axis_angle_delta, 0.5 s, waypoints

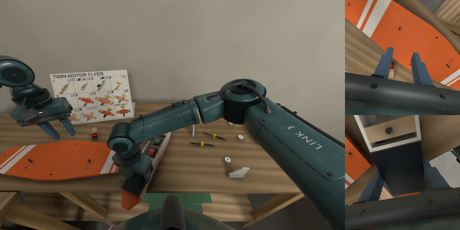R 322 125 53, 0 -2 -100, -32 -95 1, 69. L 392 366 198, 1 0 -100, -40 92 -1, 34. Base. Head 0 38. Camera 115 -1 494, 79 0 -61, 0 -100 0

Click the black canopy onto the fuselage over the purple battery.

right position: 0.0 -0.1 -1.5; rotation: -0.98 -0.19 0.00 0.6; gripper: 5.9
left position: 0.1 0.0 0.0; rotation: -0.61 0.78 0.14 0.1
base: 0.0 0.0 0.0
